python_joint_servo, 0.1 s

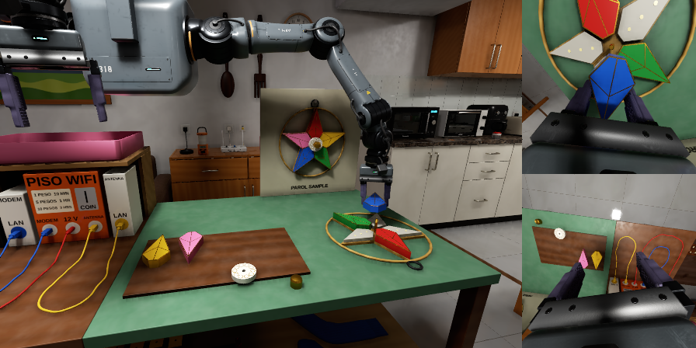R joints 120 4 -114 96 -62 26 -22, 458 36 377, 2 6 -100, 42 -91 -5, 94. L joints 35 99 -98 78 -27 13 -129, 139 753 87, 1 8 -100, -48 -87 -8, 58. Torso joints 722. Base. Camera 885 326 396, -96 6 -27, 6 100 0
right.servo_j([2.092, 0.073, -1.984, 1.669, -1.084, 0.457, -0.384])
right.gripper.move(0.094)
left.servo_j([0.615, 1.721, -1.715, 1.367, -0.468, 0.227, -2.249])
left.gripper.move(0.058)
torso.move(0.722)
base.move(0.000, 0.000, 0.000)

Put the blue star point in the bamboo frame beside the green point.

left.servo_j([0.584, 1.611, -1.737, 1.164, -0.462, 0.399, -2.290])
left.gripper.move(0.055)
